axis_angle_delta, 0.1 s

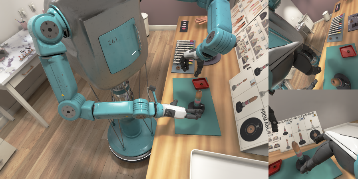R 445 46 109, 3 86 -51, 99 3 11, 96, tips 15 -12 123, 21 106 124, 5 106 126. L 390 145 220, 0 -1 -100, 98 -19 0, 41, tips 15 -19 124, 24 -75 125, 6 -75 125. Base. Camera 663 -383 719, -56 42 -71, 70 70 -14

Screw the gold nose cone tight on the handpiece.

right position: 0.0 -0.4 0.6; rotation: 0.92 0.16 0.37 0.2; thumb: 0.0 0.0 0.1; index: 0.0 0.0 0.0; middle: 0.0 0.0 0.0
left position: 0.0 0.0 0.0; rotation: -0.07 0.95 -0.29 0.1; gripper: 4.1; thumb: 0.0 0.0 0.0; index: 0.0 0.0 0.0; middle: 0.0 0.0 0.0
